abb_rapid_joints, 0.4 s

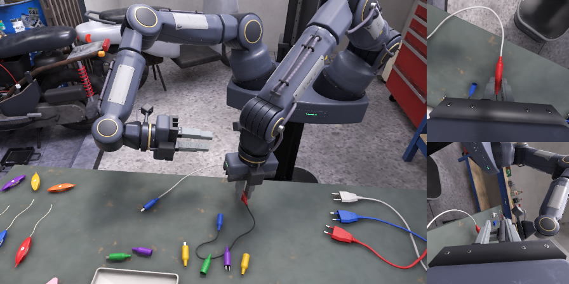R joints 40 65 34 62 15 99 -22, 494 -211 140, -35 92 -20, 8 24 97, 32. L joints -37 71 -17 63 3 53 56, 547 -103 38, 3 -10 -99, -45 88 -10, 13. Torso joints 512. Camera 1035 -61 597, -75 -18 -63, -24 97 0
T_ROB_R: MoveAbsJ [39.8,64.5,33.5,62.1,15.0,98.8,-21.7], vmax, fine, tool0;
T_ROB_R: g_MoveTo 32.2;
T_ROB_L: MoveAbsJ [-37.3,71.2,-16.7,63.1,3.3,52.5,55.6], vmax, fine, tool0;
T_ROB_L: g_MoveTo 13.0;
Set_torso [511.6];

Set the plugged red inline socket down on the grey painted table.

T_ROB_L: MoveAbsJ [-38.1,76.8,-18.6,56.9,1.9,57.8,58.2], vmax, fine, tool0;
T_ROB_L: g_MoveTo 0.0;
